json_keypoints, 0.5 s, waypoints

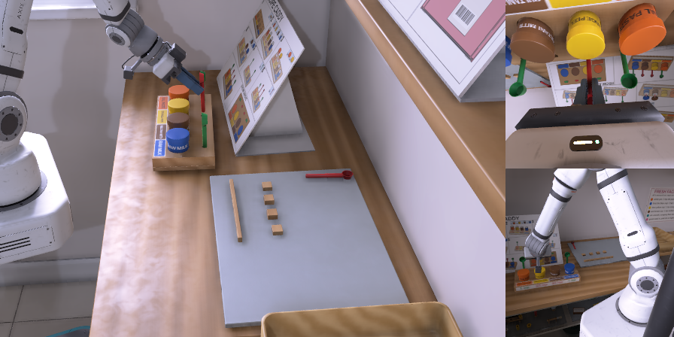R 538 180 934, 67 -25 -70, 35 94 0, 8. Camera 65 -1147 1626, 35 76 -55, 91 -42 1
{"arm": {"points": [457.9, 209.9, 1017.8, 533.2, 166.7, 933.8, 543.0, 193.3, 933.7]}}

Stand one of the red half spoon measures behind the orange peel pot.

{"arm": {"points": [458.4, 210.4, 986.1, 535.2, 170.8, 902.1, 542.2, 189.9, 902.1]}}
